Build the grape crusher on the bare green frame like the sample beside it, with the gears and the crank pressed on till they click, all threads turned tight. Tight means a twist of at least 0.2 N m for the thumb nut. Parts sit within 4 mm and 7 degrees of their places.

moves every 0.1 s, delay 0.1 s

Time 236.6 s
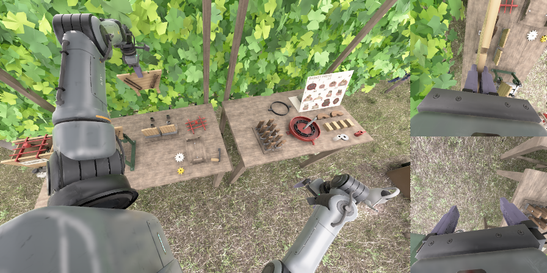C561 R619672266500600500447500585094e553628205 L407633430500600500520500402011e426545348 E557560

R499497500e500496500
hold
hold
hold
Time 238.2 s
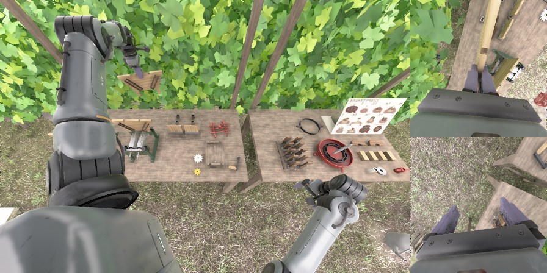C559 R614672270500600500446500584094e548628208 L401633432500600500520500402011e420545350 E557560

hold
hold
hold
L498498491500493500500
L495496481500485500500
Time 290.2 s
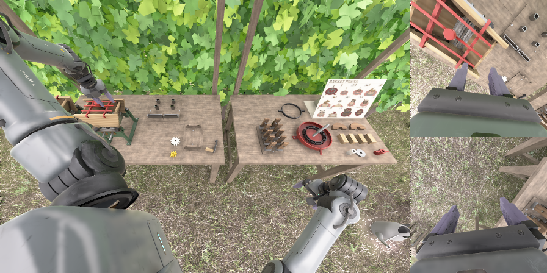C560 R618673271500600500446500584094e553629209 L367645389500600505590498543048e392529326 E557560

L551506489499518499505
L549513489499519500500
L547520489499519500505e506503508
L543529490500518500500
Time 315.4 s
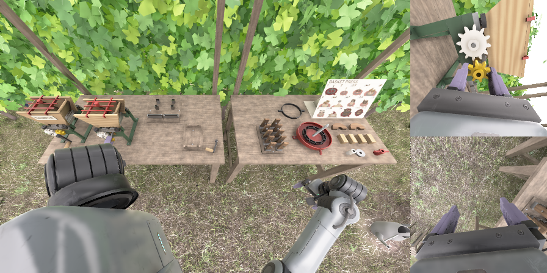C560 R618673271500600500446500584094e553629208 L348695360500500600538407500046e397638257 E557560

L500500505
L500500505
L500500505
L500500505
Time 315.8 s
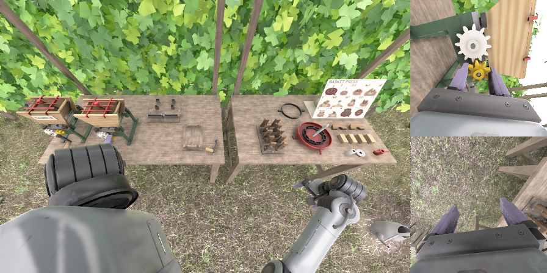C560 R618673271500600500446500584094e553629208 L348695362500500600538407500046e397638259 E557560

L500500505
L500500505
L500500506
L500500506
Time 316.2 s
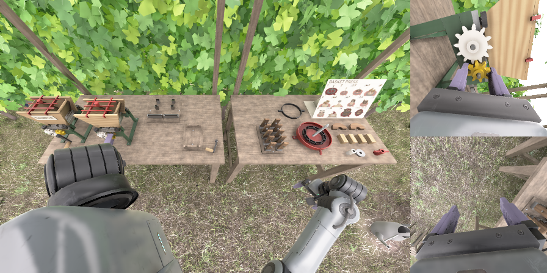C560 R618673270500600500446500584094e553629208 L348695364500500600538407500046e396638260 E557560

L500500506
L500500505
L500500505
L500500504
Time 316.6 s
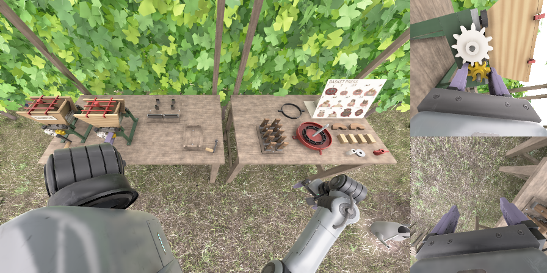C560 R618673271500600500446500584094e553629208 L348695367500500600538407500046e396638263 E557560

hold
hold
L500500505
L500500507
L500500509
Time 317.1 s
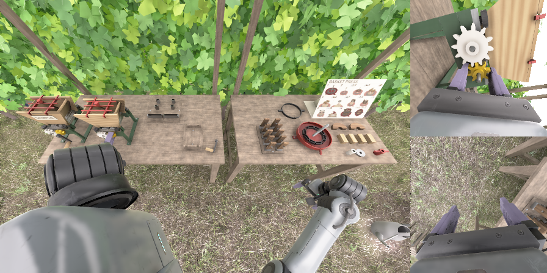C560 R618673270500600500446500584094e553629209 L348695367500500600538407500046e396638263 E557560

L500500511
L501500513
L501500515
hold
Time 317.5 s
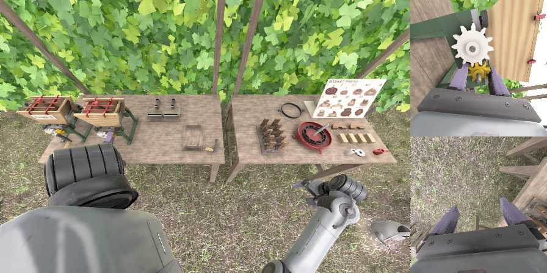C560 R618673270500600500446500584094e553629209 L348695367500500600538407500046e396638264 E557560

hold
L501499518
L501498521
L501497525
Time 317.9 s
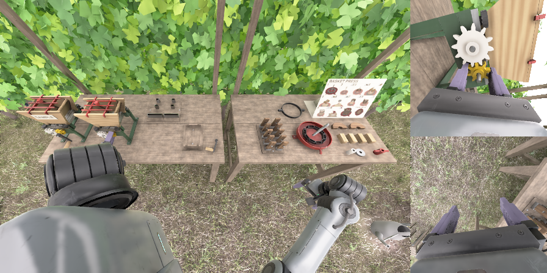C560 R618673270500600500446500584094e553629209 L348695368500500600538407500046e396638264 E557560

L501497526
L501496527
hold
hold
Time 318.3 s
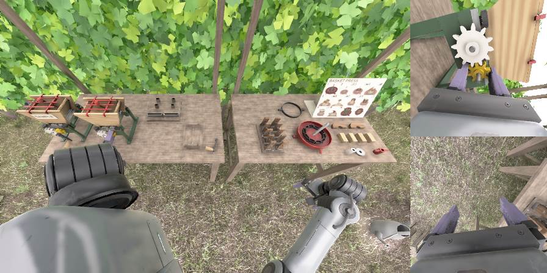C560 R618673270500600499446500584094e553628209 L348694368500500600538407500046e396638265 E557560

L501497518
L501498510
L501499503
L501500498
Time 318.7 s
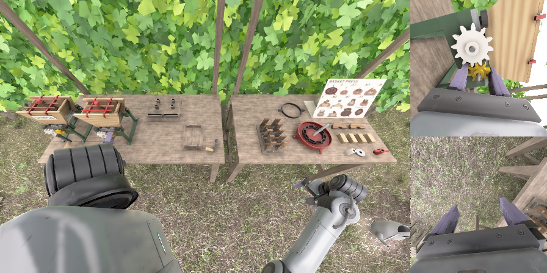C560 R618673270500600500446500584094e553629209 L348694367500500600538407500046e396638263 E557560

L501500497
hold
hold
hold
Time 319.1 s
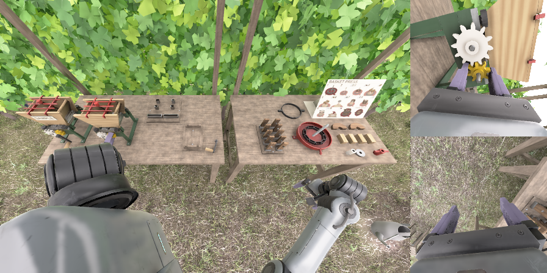C560 R618673271500600500446500584094e553629208 L348695367499500600538407500046e396639262 E557560

hold
L500500498500500501510
L500500498500500501508
hold
hold
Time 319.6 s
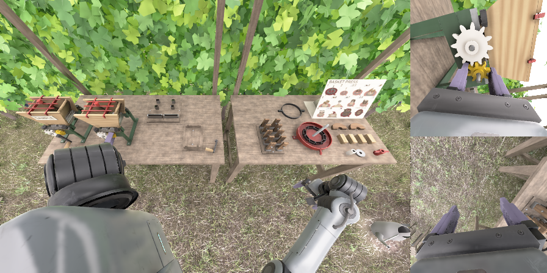C559 R618673271500600500446500584094e553629208 L348695367499500600538408500053e396639262 E557560

hold
hold
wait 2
L500500487e503502493
L503501475499501500500
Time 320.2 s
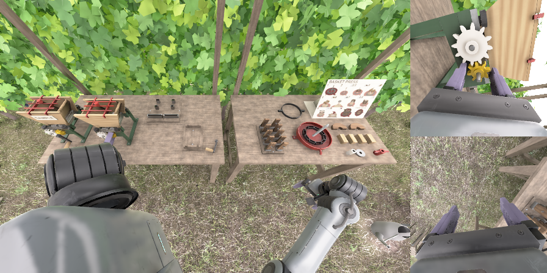C560 R618673270500600500446500584094e553629208 L348695366499500600539408500054e396639262 E557560

L519504473495504501500
L537506482492508502497
L549507493489511502500
L554507500487513503500
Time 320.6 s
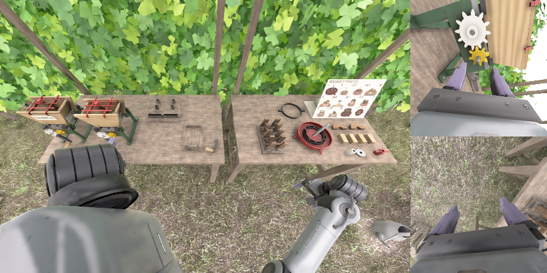C560 R618673270500600500446500584094e553629209 L356696357505507600540408504054e400638250 E557560

L555507502487514503500
L556508502487513503497e505498487
L555508502486513503500e505499491
L556508502486513503500
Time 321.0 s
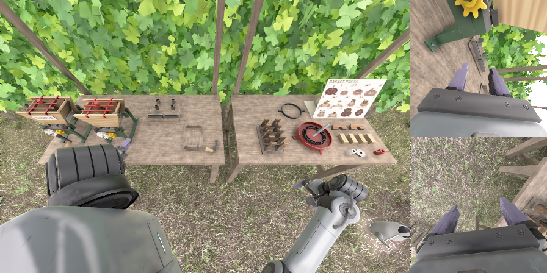C560 R618673270500600500446500584094e553629208 L380699357523527594546412514048e403637241 E557560

L554507502487513503500
L554506501487513504497
L555505501488513506500
L554504501489513507500e499503506
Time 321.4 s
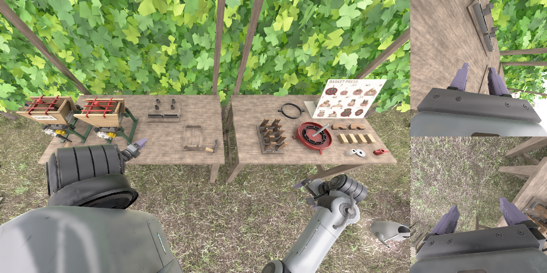C560 R618673270500600500446500584094e553629208 L404702358538547580554419522045e403636239 E557560

L553503501489513508500e500504510
L553502501489513509497
L554502501490513509500
L553502501490512509500
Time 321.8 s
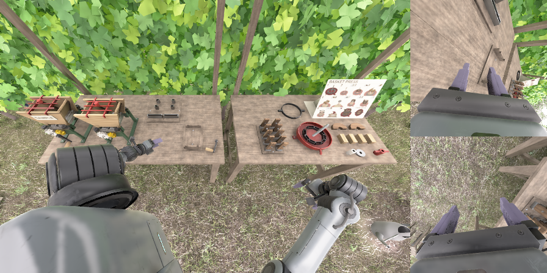C560 R618673270500600500446500584094e553629208 L428704358545564562568430523042e402637243 E557560

L552501501490512509500e500510529
L552501500489513509497e503511536
L552503500489513509500
L552504501490513510500
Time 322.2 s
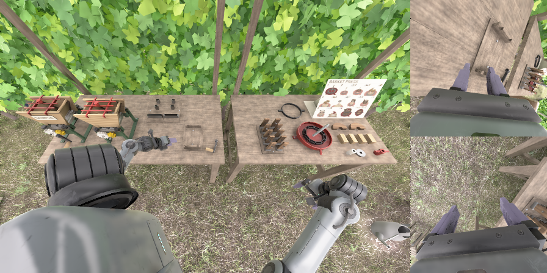C560 R618673270500600500446500584094e553629208 L448704358546577545579442519039e402641256 E557560

L551506501491512511500
L550507501493512512497e524511548
L550508501494513512500e531510546
L550509501495513512500e537507546
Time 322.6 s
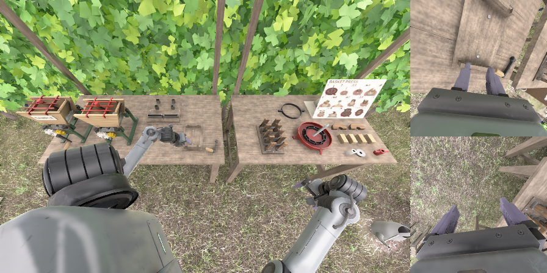C559 R618673271500600500446500584094e553629208 L471707358539589526590458510036e409646276 E557560

L549510502495513513500e542504544
L549511501495513513497e549501542
L549511502495512513500e553498539
L549511502496512513500e557494536
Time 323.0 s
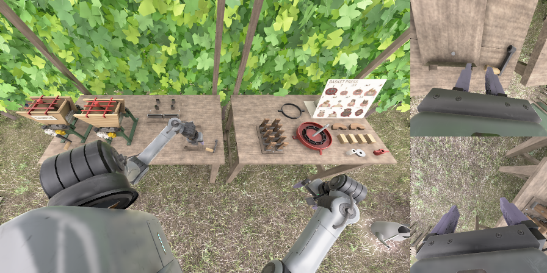C560 R618673271500600500446500584094e553629208 L495712359523597511597478492033e427648296 E557560

L548510502496512513500e557488533
L545509502496512512500e555483529
L532511501497508508500
L517513500498504504500
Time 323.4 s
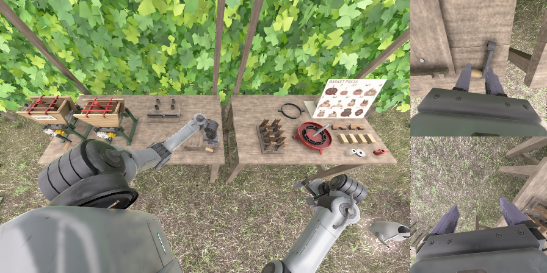C560 R618673271500600500446500584094e553629208 L516716360504600502597496475033e452643311 E557560

L504510499499502502500
hold
hold
L500501500
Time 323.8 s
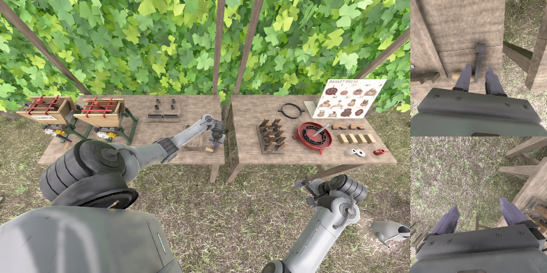C560 R618673270500600500446500584094e553629208 L521720360500600500596500471033e457640314 E557560

hold
hold
hold
L499508500500500500496
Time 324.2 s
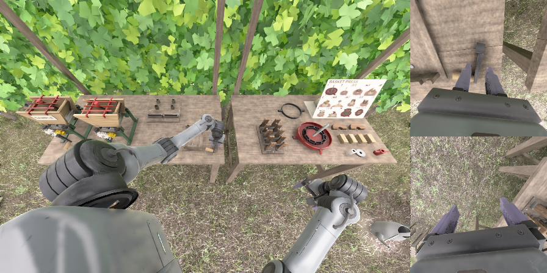C560 R618673270500600500446500584094e553629208 L521720360500600500596500471033e457640314 E557560

L499516500500499500486
L499517500
L500514500
L501508501
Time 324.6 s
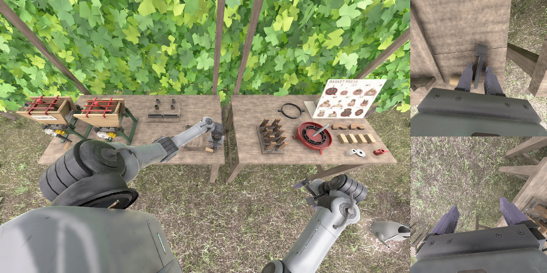C560 R618673270500600500446500584094e553629209 L520726360500600500596500471022e457639315 E557560

L500503500
hold
L500500500500500500481
hold
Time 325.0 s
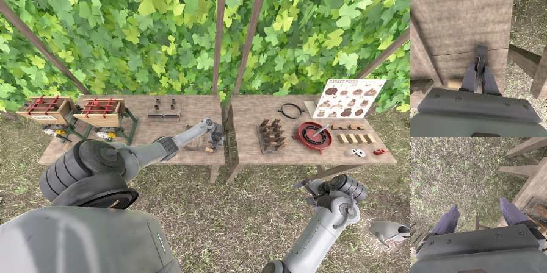C560 R618673271500600500446500584094e553629208 L520728360500600500596500472019e457639315 E557560

hold
hold
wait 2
L499487500502499500500
L497474500504496499500
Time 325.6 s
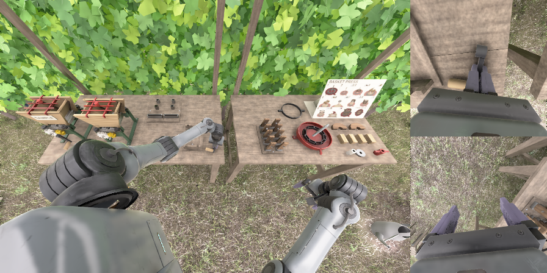C560 R618673270500600500446500584094e553629209 L520727360500600500596500472009e458639315 E557560

L490464501508490498500
L480460502511485498500e473517474
L464470502513483501500
L451485501514483504500
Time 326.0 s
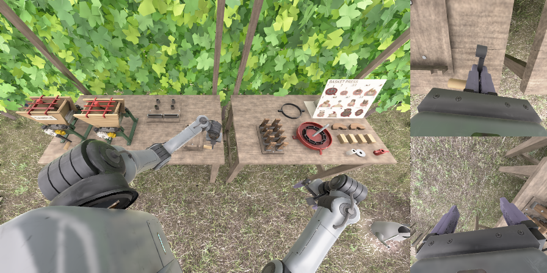C559 R618673270500600500446500584094e553629208 L514711361502599514599500488009e449644308 E557560

L444495501514484505500
L443498501514485504500
L444499500514485504500
L445499499513485504500
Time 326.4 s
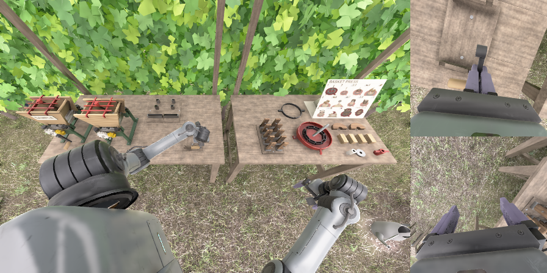C560 R618673270500600500446500584094e553629209 L493709361491594532599506510009e425645303 E557560

L445499499513484504500
L444498500513484504500
L444498500513485504500
L444498499513485504500
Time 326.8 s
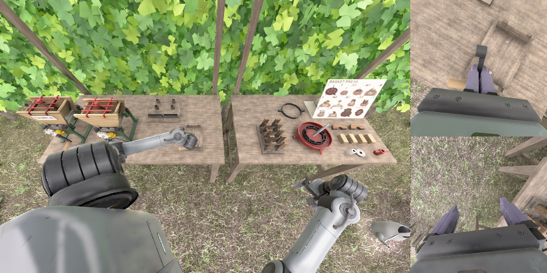C560 R618673270500600500446500584094e553629209 L466708361475584548593507537009e403633308 E557560

L444498498513485504500
L444498498513485505500
L443498498512484506500
L443499498511484507500
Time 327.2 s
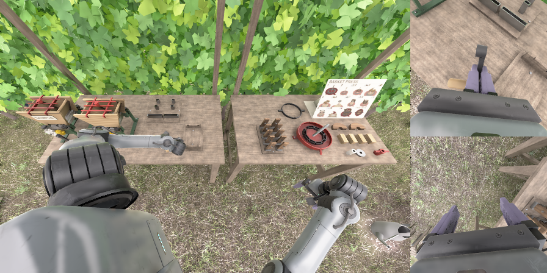C560 R618673271500600500446500584094e553629209 L441707360458571556581503558009e392619315 E557560

L443499496509485510500
L443499496507485512500
L443499496506485513500
L443499495506485513500
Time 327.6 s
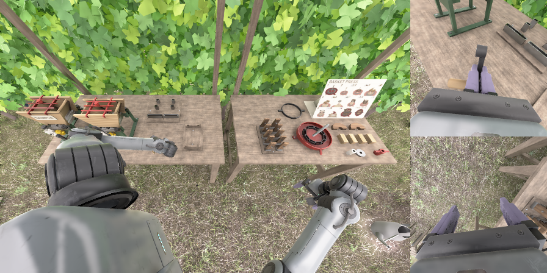C560 R618673270500600500446500584094e553629208 L416707359435556552565505576009e387616313 E557560

L444499494506485513500
L444499494506484513500
L444499494506484513500
L445499494506485512500
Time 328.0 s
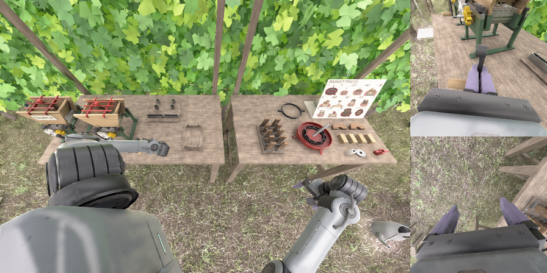C560 R618673270500600500446500584094e553629209 L391706356415537538544508590009e385618308 E557560

L445498494505485512500
L446498494505485513500
L446499494506485513500
L448499494506485512500
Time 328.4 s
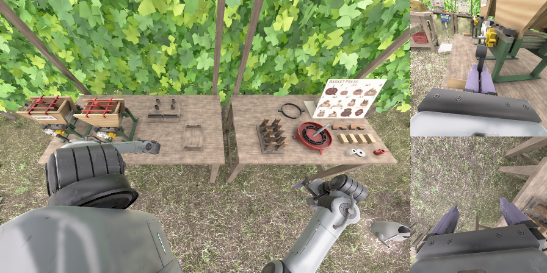C560 R618673270500600500446500584094e553629209 L369706354404520522523507597009e386621305 E557560

L453499494505487511500
L461500497504489509500
L477500503503493505500
L491500509
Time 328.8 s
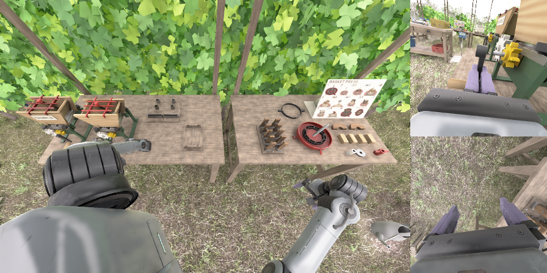C560 R618673270500600500446500584094e553629209 L347705352400500501501500600009e393627306 E557560

L498500509500500500500
hold
hold
hold
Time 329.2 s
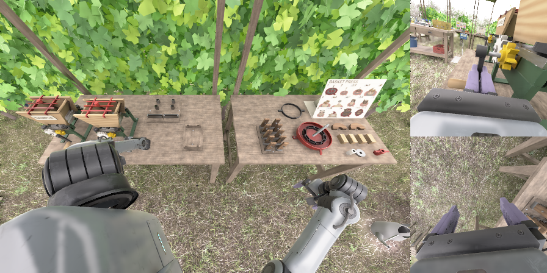C560 R618673271500600500446500584094e553629208 L346705354400500500500500600009e396628308 E557560

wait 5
L500500501
L500500503
L500500505
L500500506
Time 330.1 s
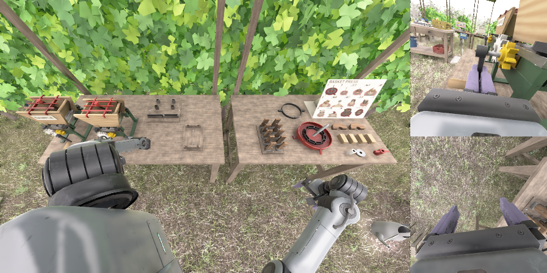C560 R618673270500600500446500584094e553629209 L346705355400500500500500600009e396628308 E557560

L500500506
L500500506
L500500506
L500500505
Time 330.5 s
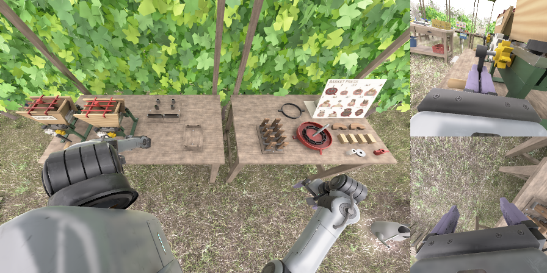C560 R618673270500600500446500584094e553629209 L346706357400500500500500600009e398628310 E557560

L501500505
L500500506
L500500506
L500500506
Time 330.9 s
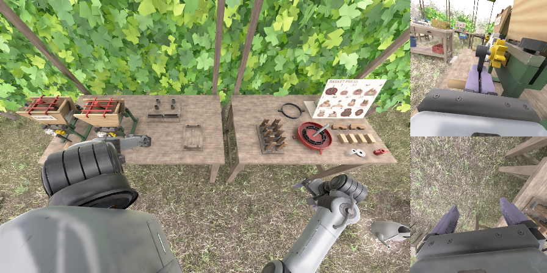C560 R618673270500600500446500584094e553629209 L346706359400500500500500600009e400629311 E557560

L500500504
L501500503
hold
hold
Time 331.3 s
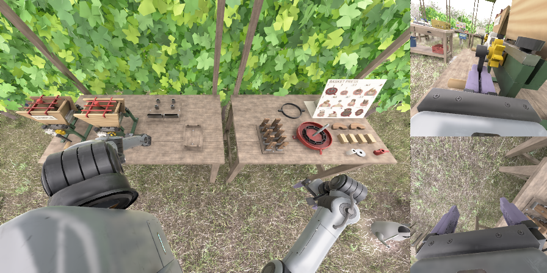C560 R618673270500600500446500584094e553629209 L346706361400500500500500600009e402629313 E557560

L501500505
L501500507
L501500509
L501500511
L501500512
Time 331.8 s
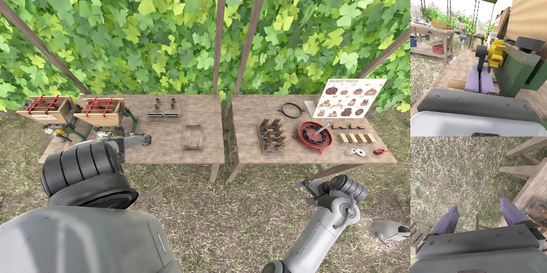C560 R618673270500600500446500584094e553629209 L346706361400499499499499600009e403630313 E557560

L501500514
hold
L502500514
hold
